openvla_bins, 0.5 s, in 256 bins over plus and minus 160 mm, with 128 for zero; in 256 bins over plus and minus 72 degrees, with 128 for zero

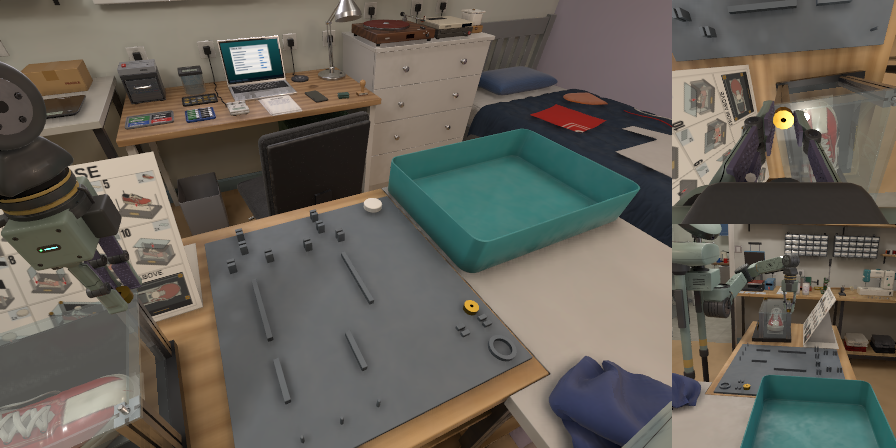R -287 87 413, 1 75 67, 31 63 -71, 24. Base. Head -29 41. Camera 534, 0 -75 -66

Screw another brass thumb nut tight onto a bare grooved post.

128 127 128 129 204 196 30 128 128 128 128 128
